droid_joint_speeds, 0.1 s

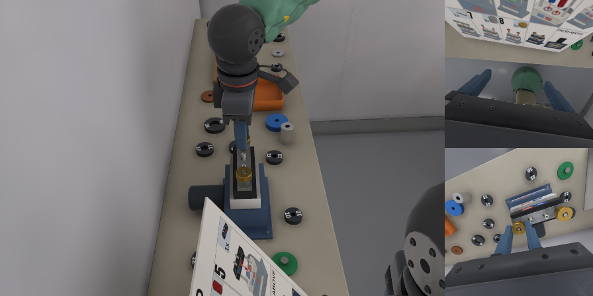R joints 128 36 -119 102 -61 81 54, 757 -138 158, -1 0 -100, -4 100 0, 26. L joints 120 61 -89 125 -62 103 -112, 553 264 233, 0 0 -100, 0 -100 0, 110. Torso joints 467. Camera 666 401 633, 18 -72 -67, -98 -17 -8

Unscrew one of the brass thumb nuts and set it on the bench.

[-0.25, 0.07, 0.34, -0.05, -0.11, 0.28, -2.01, 1.00, 0.00, 0.00, 0.00, 0.00, 0.00, 0.00, 0.00, 0.00, 0.000]
